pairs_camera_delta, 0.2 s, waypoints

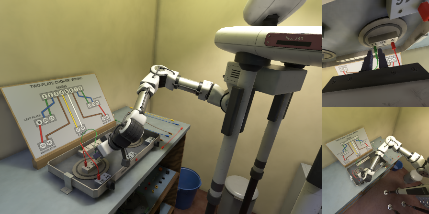R -251 191 742, -69 50 53, -47 26 -85, 16. Base. Camera 539, 9 -93 -35

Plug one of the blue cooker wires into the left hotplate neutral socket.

position x=+22 y=-19 z=-2 rotation rx=-2.0 ry=+0.9 rz=-2.8 | base forward=+0 left=+0 turn_left=+0.0
